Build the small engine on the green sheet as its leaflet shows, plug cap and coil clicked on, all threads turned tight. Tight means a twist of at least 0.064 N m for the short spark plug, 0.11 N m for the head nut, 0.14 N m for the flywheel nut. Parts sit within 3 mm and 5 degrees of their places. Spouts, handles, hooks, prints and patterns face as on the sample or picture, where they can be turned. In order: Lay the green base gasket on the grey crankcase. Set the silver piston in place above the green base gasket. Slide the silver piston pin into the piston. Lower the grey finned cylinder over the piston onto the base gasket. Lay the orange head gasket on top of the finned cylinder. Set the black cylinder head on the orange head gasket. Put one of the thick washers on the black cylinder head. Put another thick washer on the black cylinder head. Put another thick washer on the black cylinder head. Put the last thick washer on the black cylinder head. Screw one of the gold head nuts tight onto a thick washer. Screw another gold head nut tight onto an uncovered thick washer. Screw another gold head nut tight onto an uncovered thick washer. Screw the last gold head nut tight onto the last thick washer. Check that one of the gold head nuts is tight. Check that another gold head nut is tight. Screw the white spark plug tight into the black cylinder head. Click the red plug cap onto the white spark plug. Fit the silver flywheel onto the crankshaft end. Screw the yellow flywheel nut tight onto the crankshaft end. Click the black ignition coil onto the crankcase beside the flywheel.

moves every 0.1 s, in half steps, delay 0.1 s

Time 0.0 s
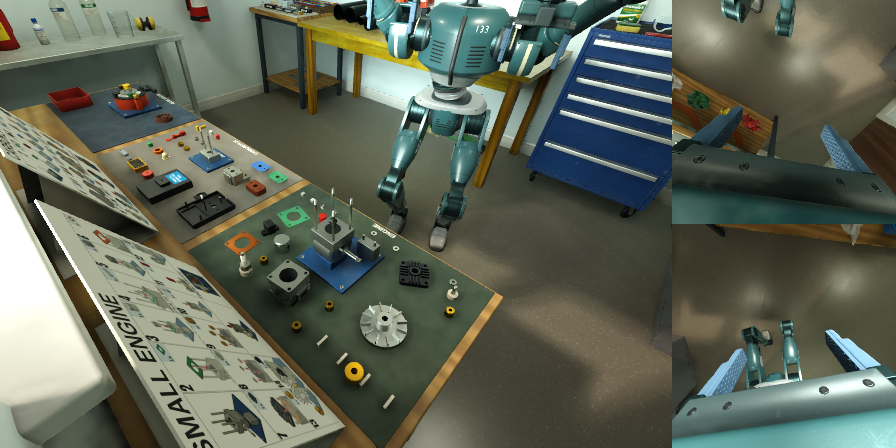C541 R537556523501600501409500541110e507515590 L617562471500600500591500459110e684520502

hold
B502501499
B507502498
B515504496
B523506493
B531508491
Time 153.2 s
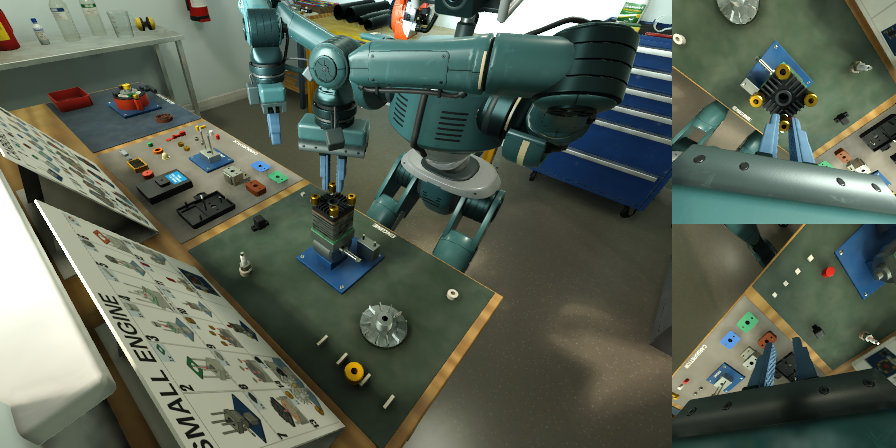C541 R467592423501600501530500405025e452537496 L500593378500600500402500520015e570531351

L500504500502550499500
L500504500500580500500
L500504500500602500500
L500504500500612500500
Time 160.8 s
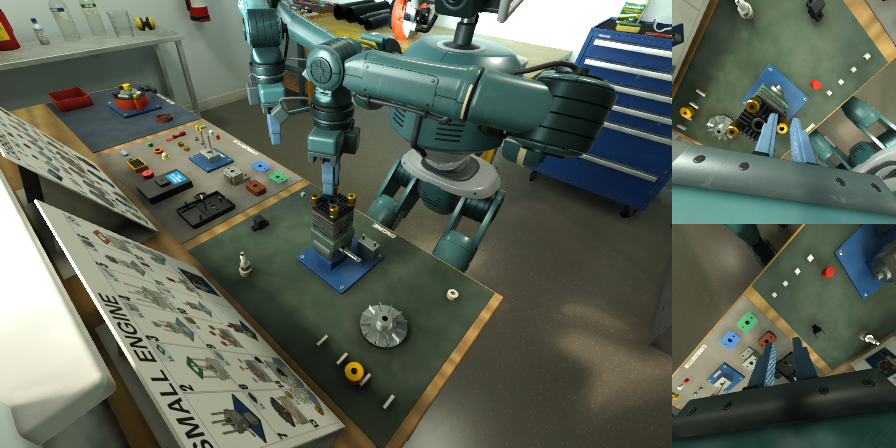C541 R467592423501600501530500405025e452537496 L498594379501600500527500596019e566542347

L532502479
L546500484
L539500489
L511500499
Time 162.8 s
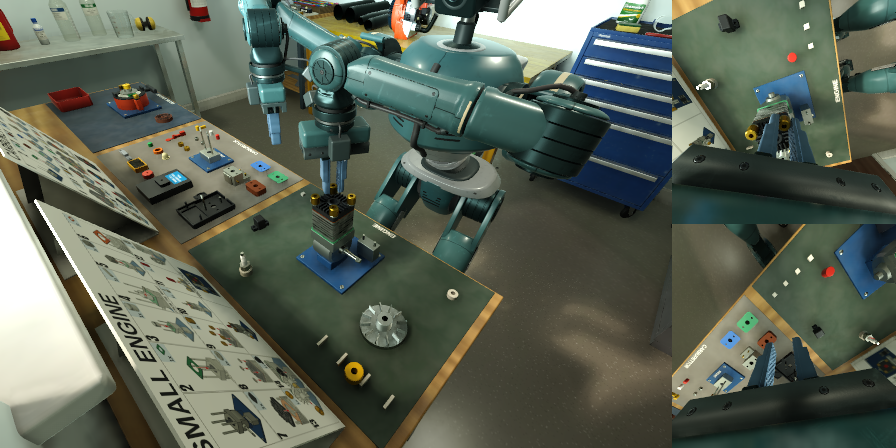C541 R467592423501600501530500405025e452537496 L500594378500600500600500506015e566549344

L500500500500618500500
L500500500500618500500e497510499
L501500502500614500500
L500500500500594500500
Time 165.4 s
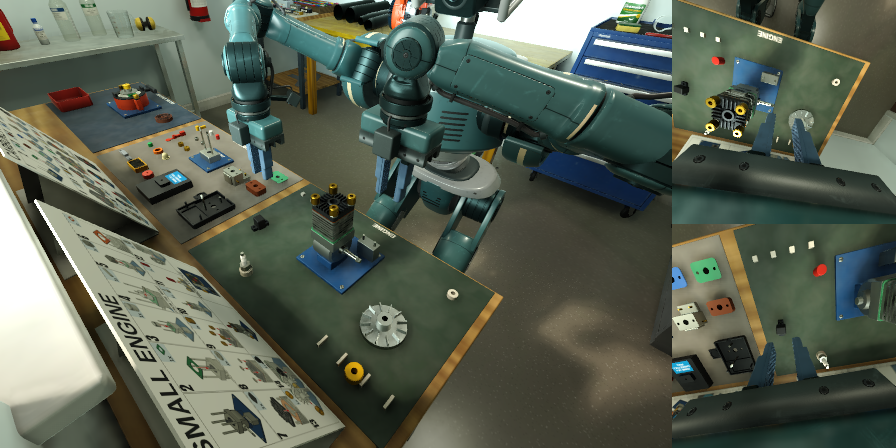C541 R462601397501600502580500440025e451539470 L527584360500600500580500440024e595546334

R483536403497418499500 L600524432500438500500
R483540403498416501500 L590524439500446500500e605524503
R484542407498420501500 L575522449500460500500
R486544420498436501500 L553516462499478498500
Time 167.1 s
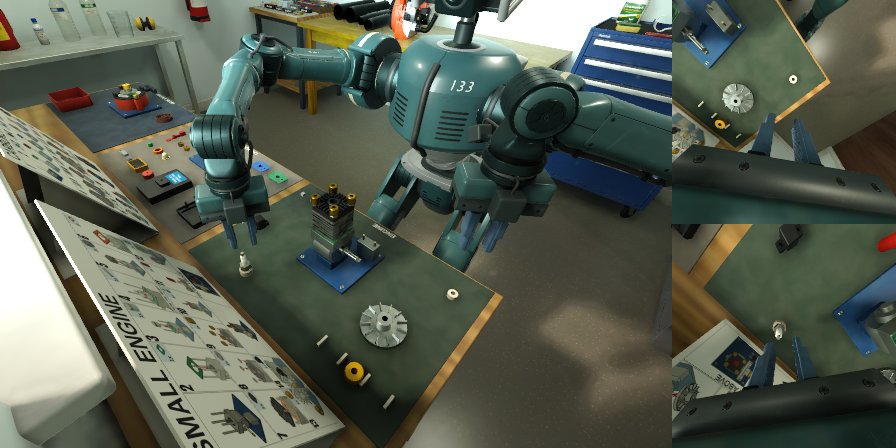C541 R461611363500600501592499538025e461550437 L555591340501600501600499491024e627555334

R584408502500446500500
R591412503500442500500
R593418502499442498500
R595428501500446500500
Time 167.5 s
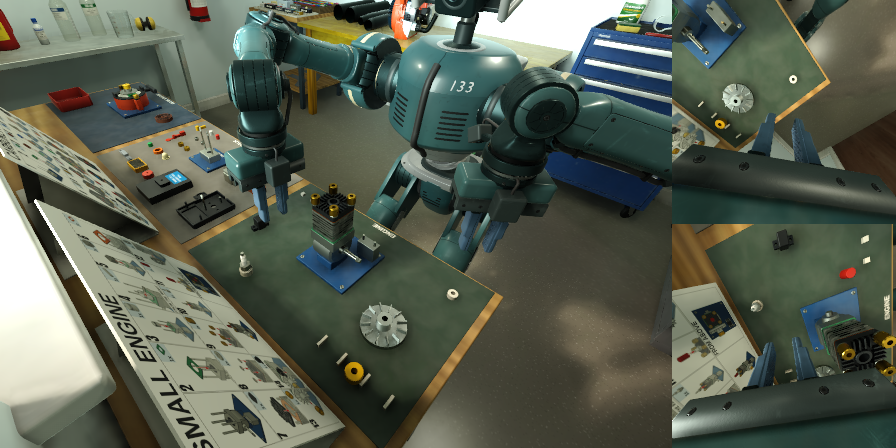C541 R478592363500600501570500571025e466541436 L555591340501600501600499491024e627555334

R590444501500452500500
R579472501500462500500
R559502501502474499500
R536536500502486499500
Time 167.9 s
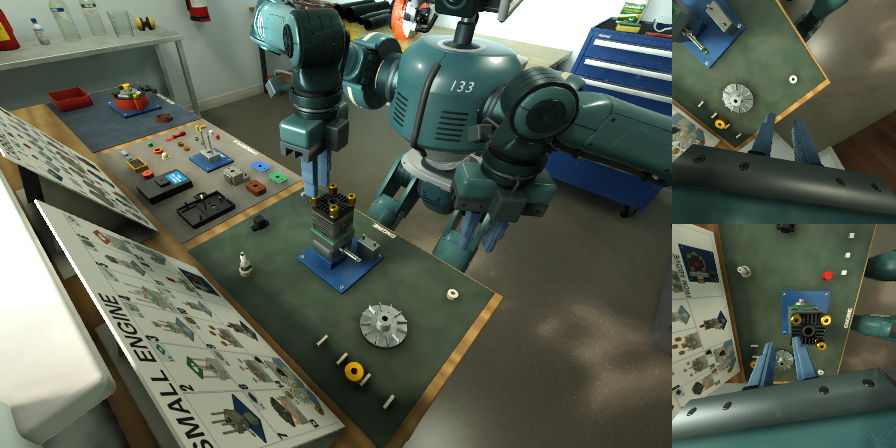C541 R496583363499600500545500589025e472537432 L555591340501600501600499491024e627555334

R518556500499492498500
R504554500
R500538500
R500520500
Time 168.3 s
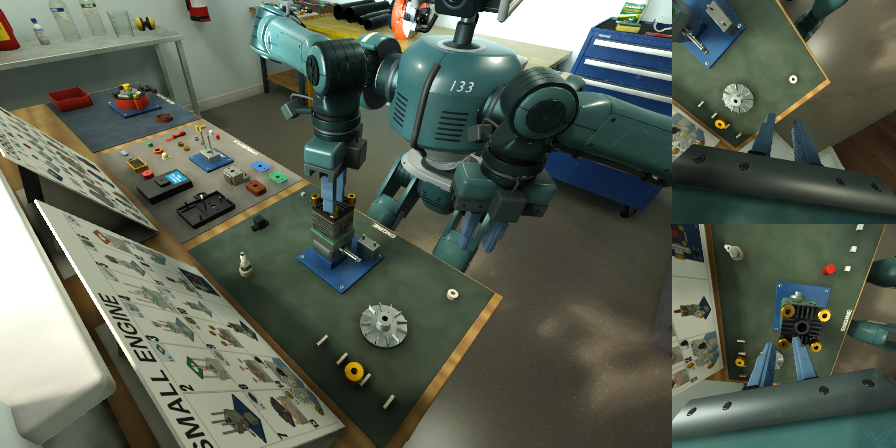C541 R499592363500600500540500592025e470541431 L555591340501600501600499491024e627555334

R500506500
hold
hold
R500500500500500500475
hold
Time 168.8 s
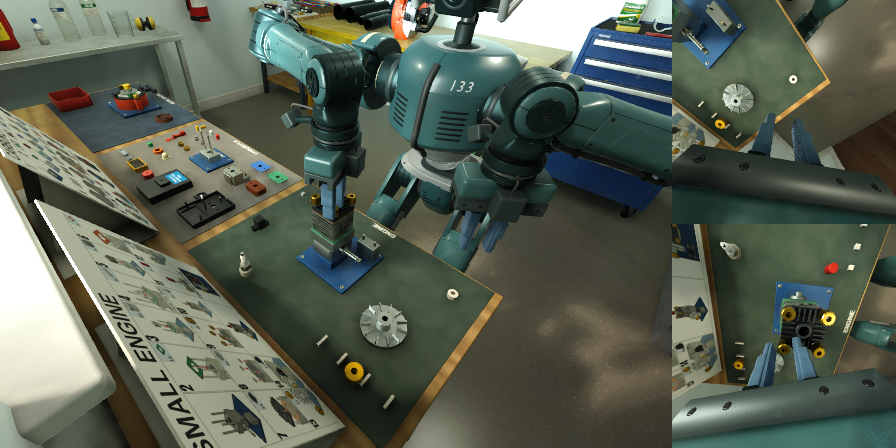C541 R499594363500600500540500592025e470542431 L555591340501600501600499491024e627555334

hold
hold
hold
hold
R500500500500524500500e506488499
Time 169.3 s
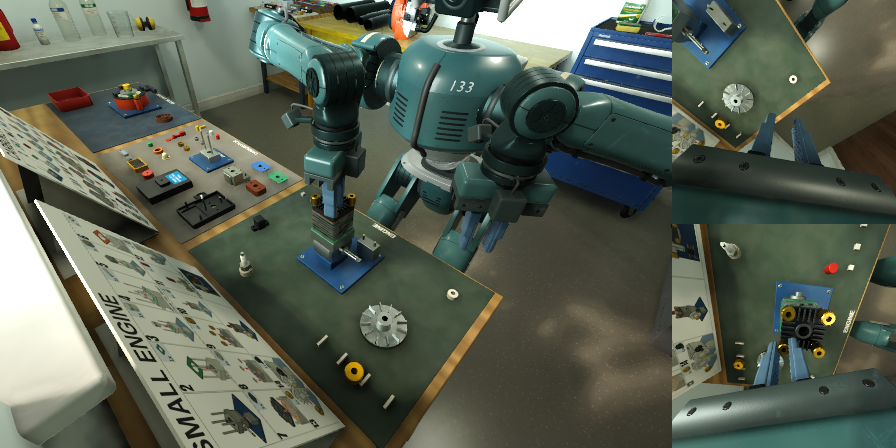C541 R499594363500600500540500592015e470542431 L555591340501600501600499491024e627555334

R499500498501550502500
R499500498501576502500
R499500498500592500500
R499500498500602500500
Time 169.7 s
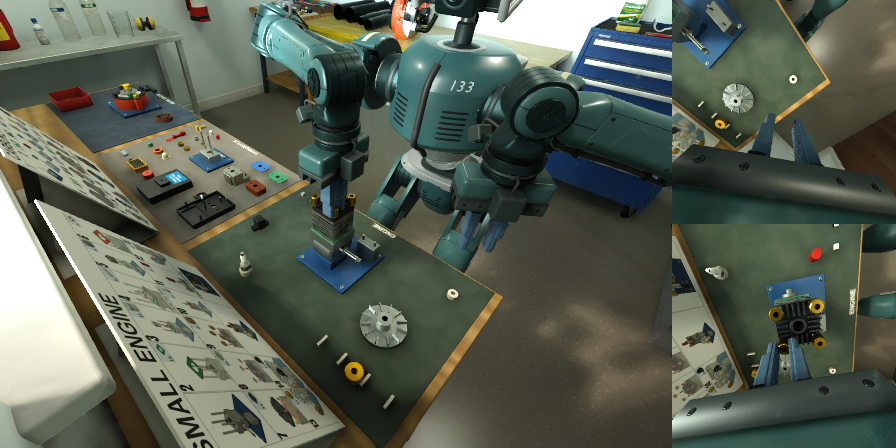C541 R499594363500600501577500564015e471539431 L555591341501600501600499491024e627555334

R499500498500604500500
R499500498498604501500
R500500500498602501500e513474507
R498500501500602500500
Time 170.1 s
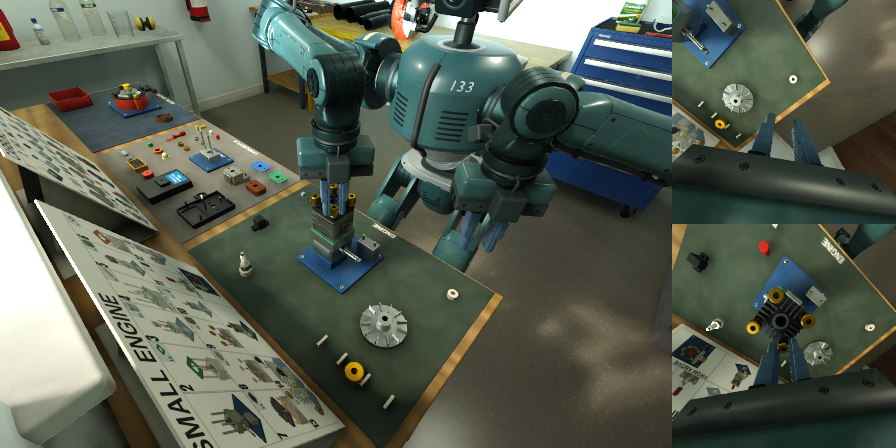C541 R499594363500600500600500497015e473535432 L555591340501600501600499491024e627555334

R500500500500604500500
R500500500500604500500 L500500500
R500500500500602500500
R500500500500604500500
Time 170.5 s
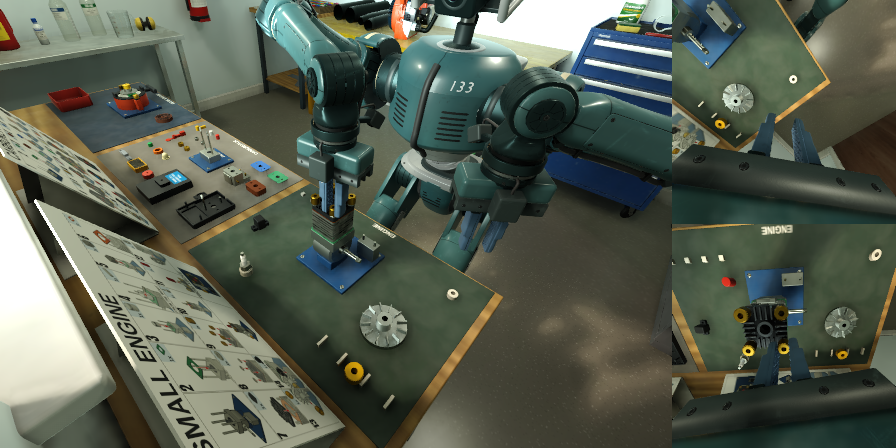C541 R499594363500600500572500431015e476531433 L555591341501600501600499491024e627555334

R500500500501602502500
R500500500500604500500e523474502
R500500500500602500500
R500500500500604500500
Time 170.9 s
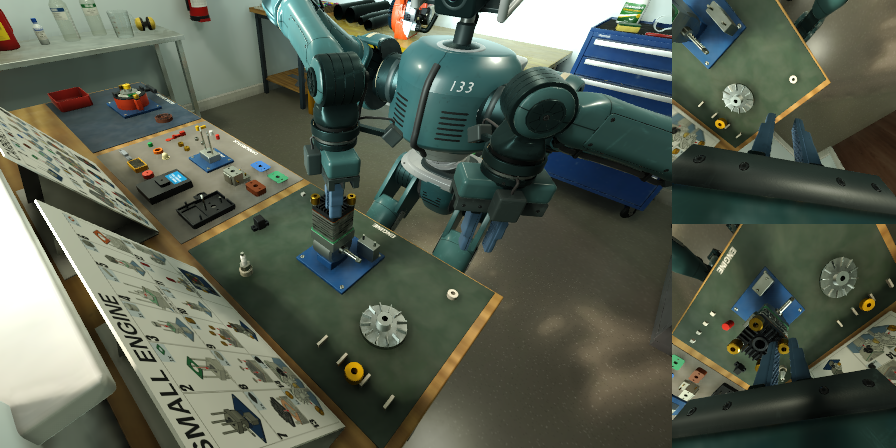C541 R499594363500600500517500401015e479528433 L555591341501600501600499491024e627555334

R500500500500600500500
R500500500500586500500
R500500500500566500500
R500500500500538500500
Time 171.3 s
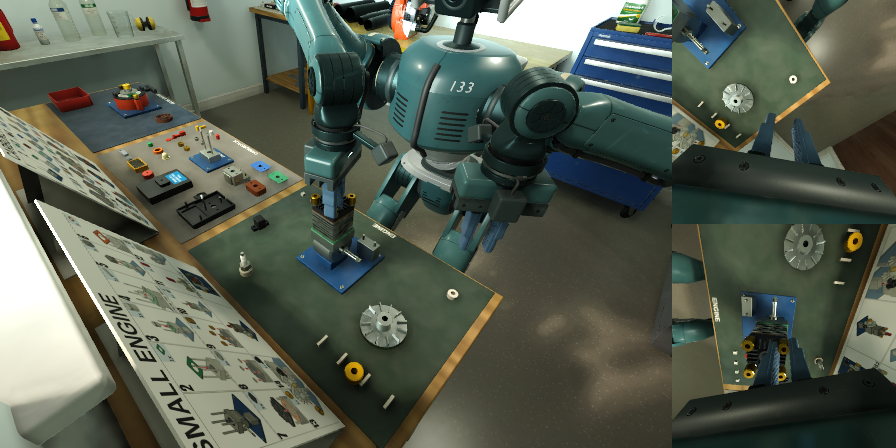C541 R499594363500600500450500413015e484523434 L555591340501600501600499491024e627555334

hold
R500498500500504500500
hold
R500498500500502500510
hold
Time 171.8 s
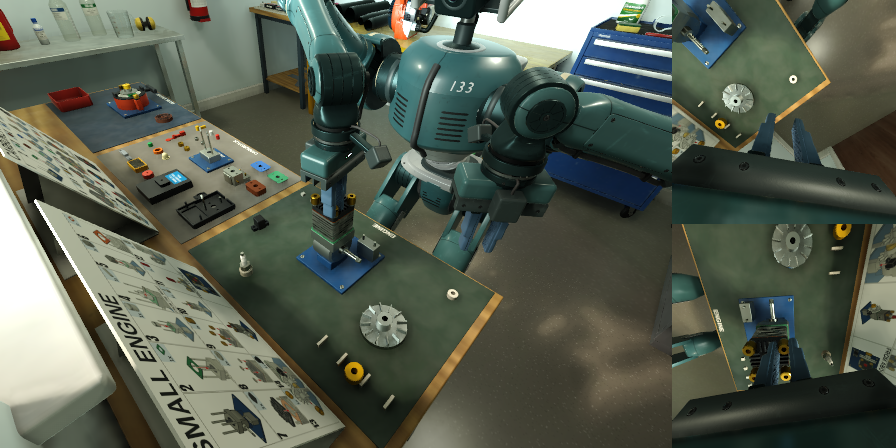C541 R499594363500600500445500417015e484522434 L555591340501600501600499491024e627555334

hold
hold
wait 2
R500488500
R500472500500496500500
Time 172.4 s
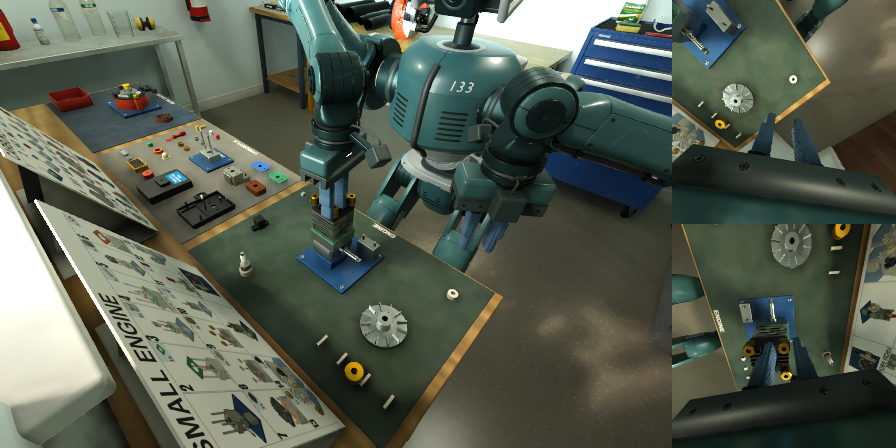C541 R499593363500600501444500417025e484522434 L555591340501600501600499491024e627555334

R500462500500482500500
R501464502500462500500
R500470504500434500500
R500476509502412499500
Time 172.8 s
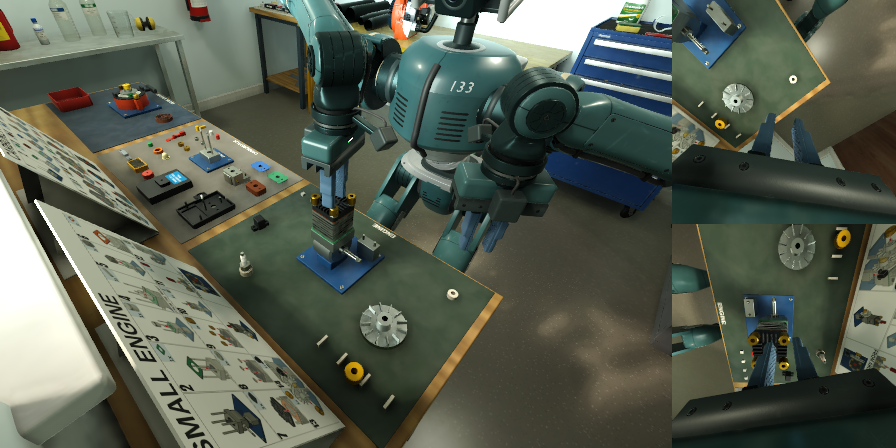C541 R499586363500600500461500408025e483521436 L555591340501600501600499491024e627555334

R498478514502400499500
R499482516500396500500e477506512
R498484519500394500500e476506514
R499488521500394500500e475510513
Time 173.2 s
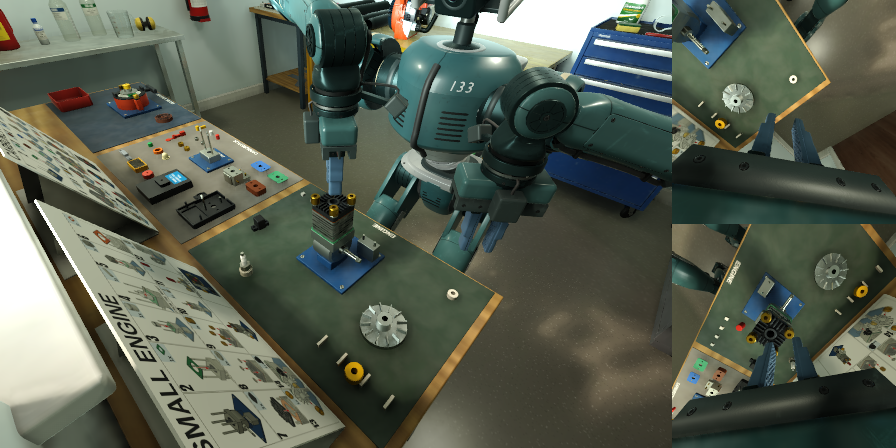C541 R499582366500600501531501405025e478523438 L555591340501600501600499491024e627555334

R498492523500394500500e471514514
R498496523500394500500e471516514
R499498525500394500500e472516512
R499502525500394500500e472518512
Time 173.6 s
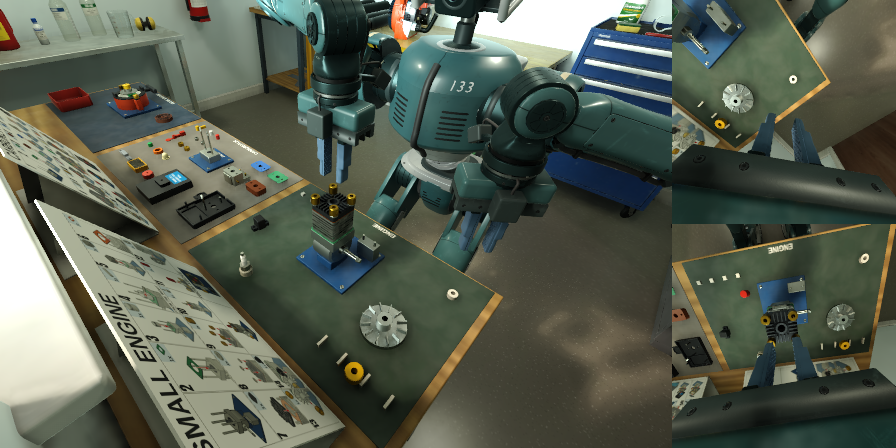C541 R499580370500600501583501445025e474526440 L555591340501600501600499491024e627555334

R500506522502394499500e472522512
R500510522502396499500e473524509
R499512521500394500500e473526509
R499514521500396500500e475528508
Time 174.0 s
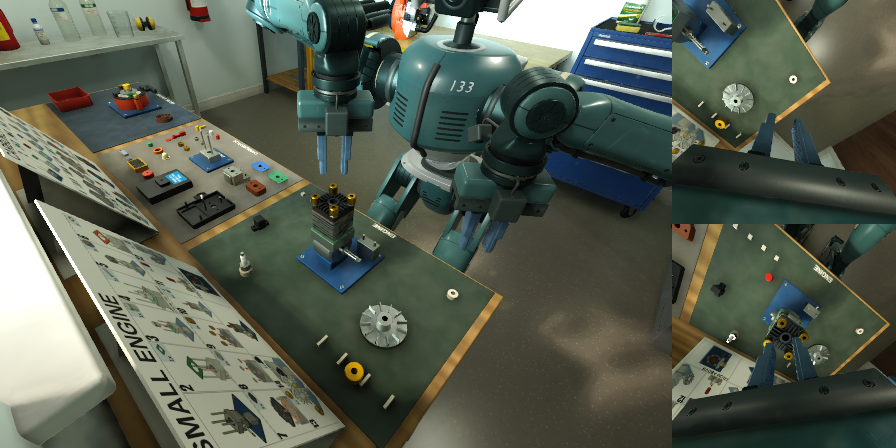C541 R499581375500600501599500517025e468530442 L555591340501600501600499491024e627555334

R499518516500402500500e479528504
R499522512502412499500e482526500
R499532507500434500500
R500542504500458500500
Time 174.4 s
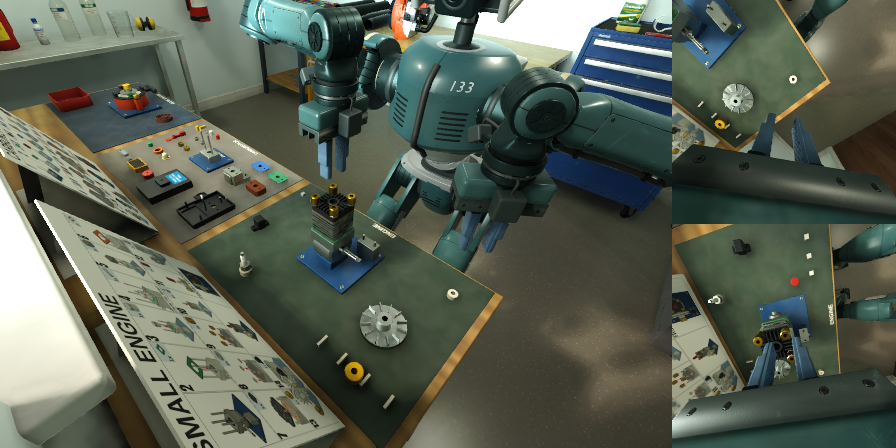C541 R499586379500600501559499581025e463537443 L555591340501600501600499491024e627555334

R501542502500480500500
R500534500
R500520500
hold
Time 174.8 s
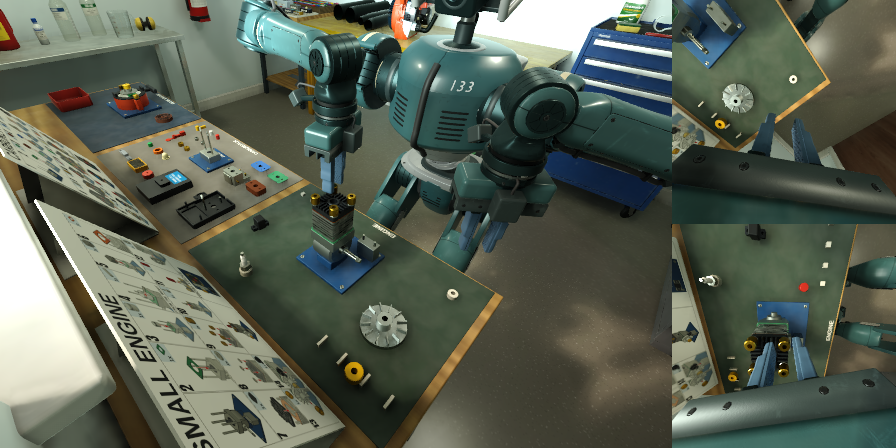C541 R499594379500600501548499588025e461540443 L555591340501600501600499491024e627555334

hold
R500500500500502500475
hold
R500500500500500500500
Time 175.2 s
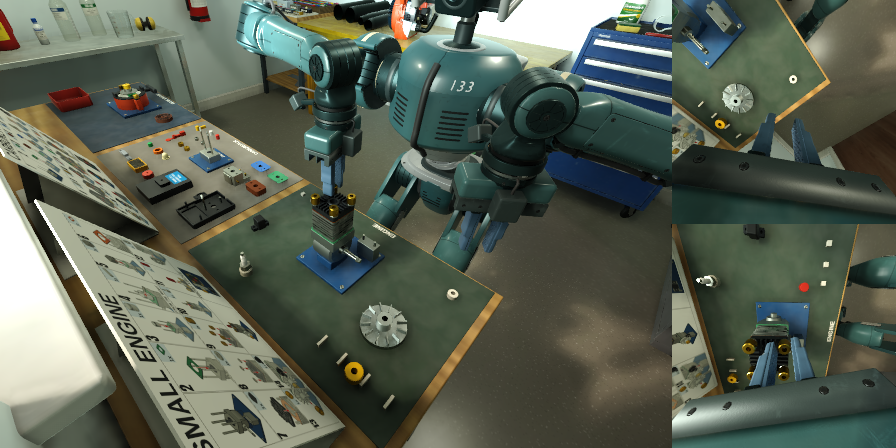C541 R499594379500600501549499587016e461540443 L555591341501600501600499491024e627555334

hold
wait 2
R500498500500524500500
R500500500500550500500
R500500500500576500500
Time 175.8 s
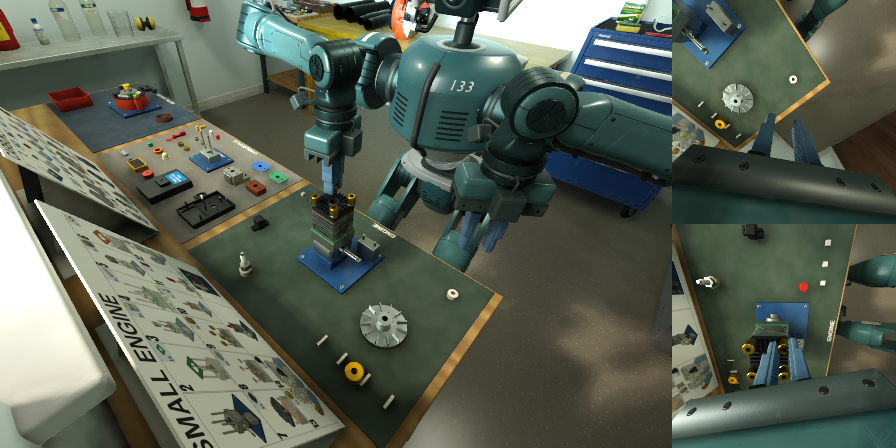C541 R499594379500600501558499582015e461540443 L555591340501600501600499491024e627555334

R500500500500590500500e508478507
R500500500500600500500
R500500500500604500500
R500500500500602500500
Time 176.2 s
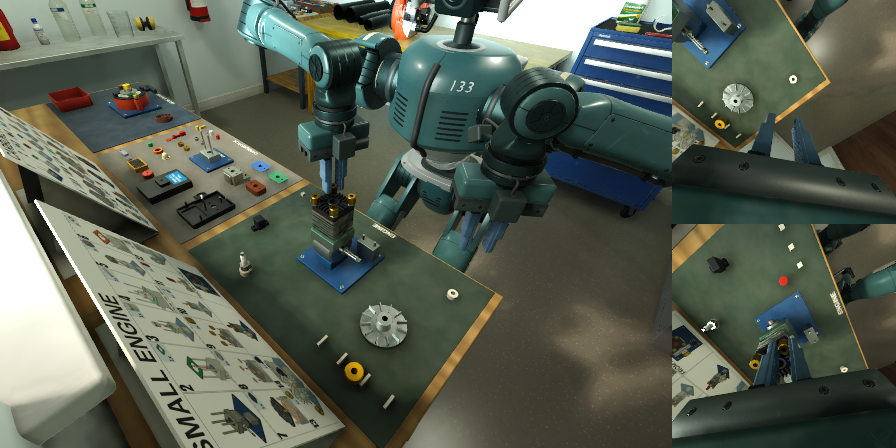C541 R499594379500600501592500540015e463536444 L555591340501600501600499491024e627555334

R500498500500602500500e514472506
R500498500500604500500
R499498498500604500500
R500500500500602500500
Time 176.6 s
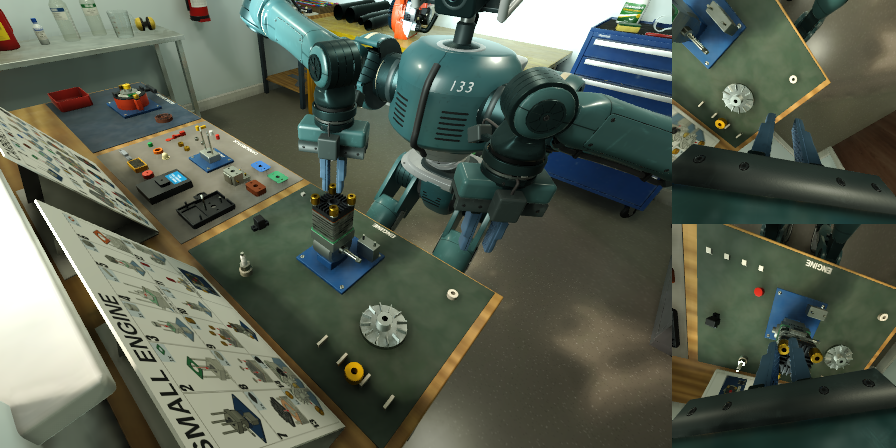C541 R499594379500600501592500460015e466530445 L555591340501600501600499491024e627555334

R500500500501602502500
R500500500501602502500e522468504
R500500500500604500500
R500500500500604500500
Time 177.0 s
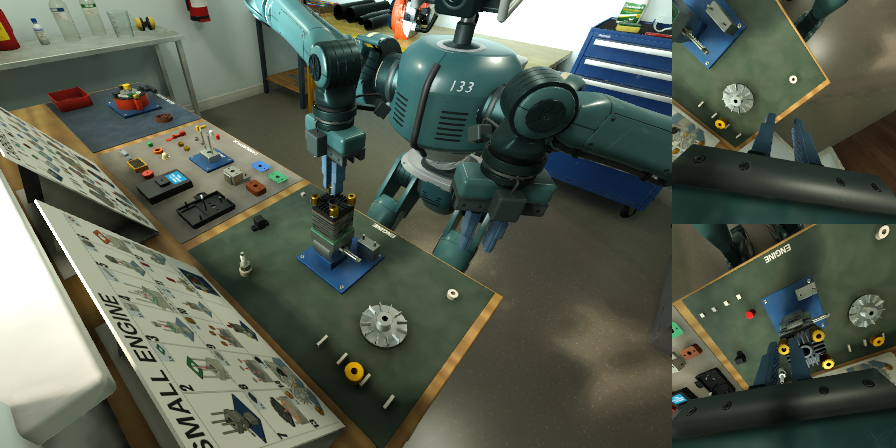C541 R499594379500600501543501410015e470525446 L555591340501600501600499491024e627555334

R500500500500602500500
R500500500500604500500
R500500500500600500500
R500500500500586500500
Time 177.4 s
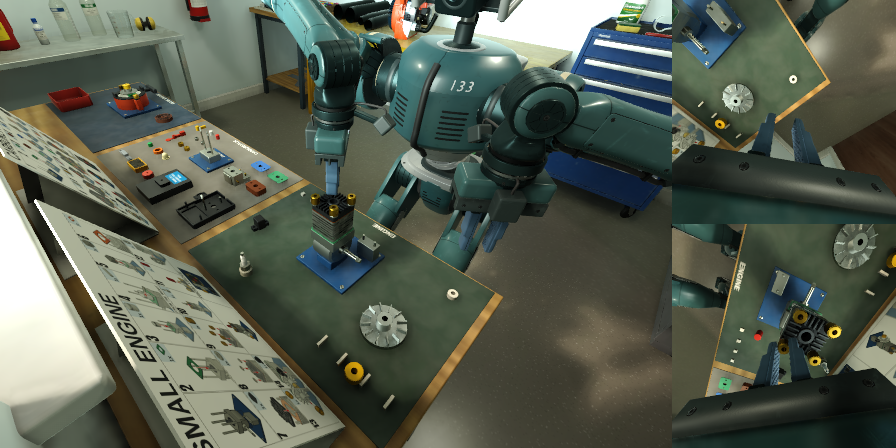C541 R499594379500600500481500402015e473521447 L555591341501600501600499491024e627555334

R500498500502566499500
R500498500500538500500
R500498500500514500500
hold
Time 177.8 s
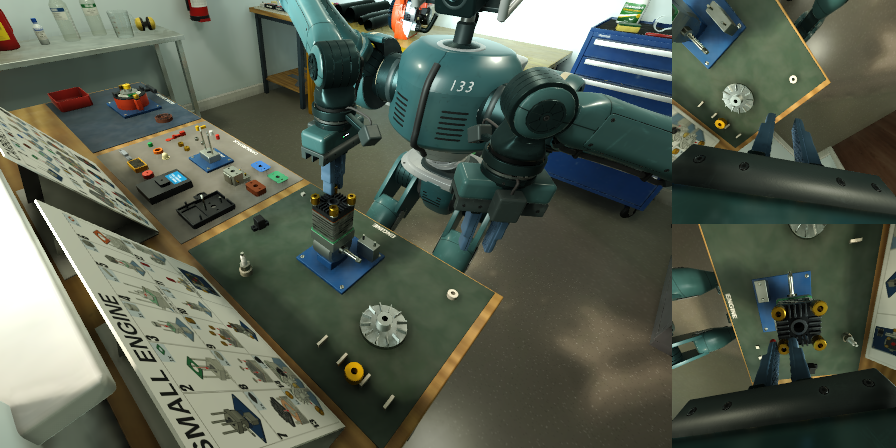C541 R499594379500600500437501422015e477517447 L555591340501600501600499491024e627555334

hold
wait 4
R500498500500500500510
hold
hold
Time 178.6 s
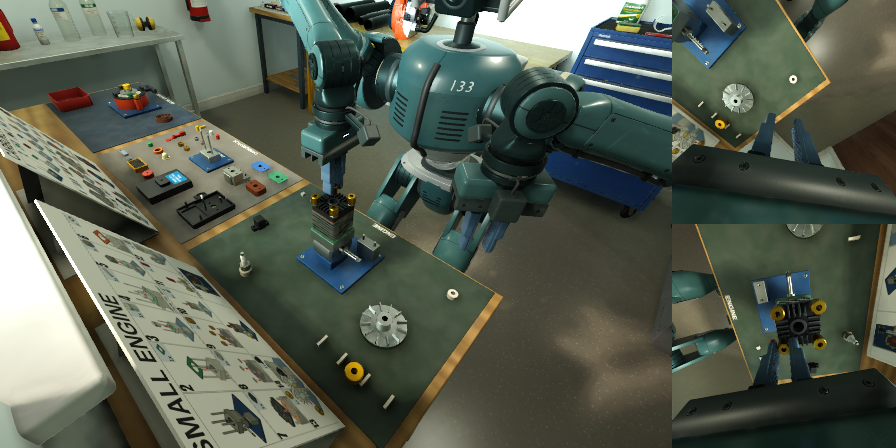C541 R499593379500600500437501422024e477517447 L555591340501600501600499491024e627555334

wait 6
R500502500
hold
hold
hold
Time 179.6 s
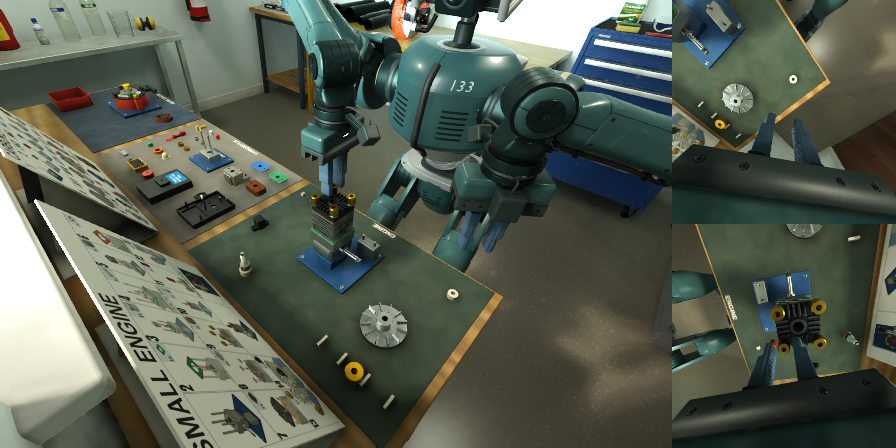C541 R499594379500600501437501422025e477517447 L555591340501600501600499491024e627555334

R500484500
R500468500
R492458497500496500500
R480462492500490500500
R458478483500470500500e488512499
